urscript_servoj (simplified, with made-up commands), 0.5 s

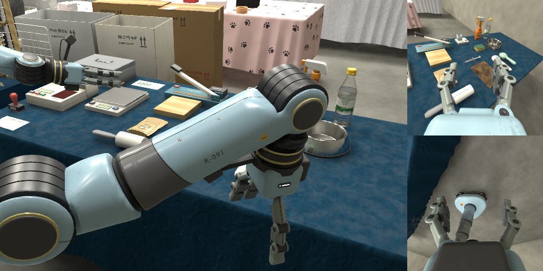R joints 55 0 58 9 -114 4, 616 -212 242, -5 14 -99, -2 -99 -14, 104. L joints -30 68 117 -36 -32 -70, 484 478 267, 96 12 -25, 15 -98 13, 72. Torso joints 463. Camera 398 -602 646, 28 83 -48, 95 -32 0
right: servoj([0.9557, 0.0051, 1.0139, 0.1569, -1.9855, 0.0760])
right: rq_move(0)
left: servoj([-0.5149, 1.1843, 2.0411, -0.6303, -0.5615, -1.2189])
left: rq_move(78)
set_torso([0.463])

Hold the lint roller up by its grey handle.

right: servoj([0.9277, 0.0128, 0.9850, 0.3081, -1.9708, 0.1378])
left: servoj([-0.3020, 1.1501, 1.6582, -0.9739, 0.1713, -1.2699])
left: rq_move(113)
